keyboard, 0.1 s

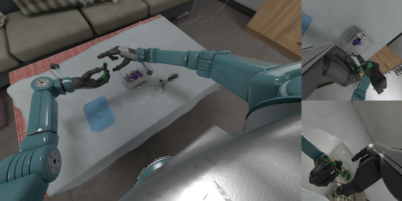R -191 375 370, -89 36 -28, -35 -93 -11, 54, tips 15 1 125, 16 95 126, 6 44 74. L -207 387 335, 83 -36 43, -35 -93 -11, 12, tips 15 -31 125, 21 -60 125, 4 -56 125. Camera 565, 0 90 44, 100 0 0

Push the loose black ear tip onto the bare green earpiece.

R> d1 f1 s6 k1 e2 x15 thumb 0 4 0 index 0 -3 1 L> a3 f2 s3 k1 l1 x12
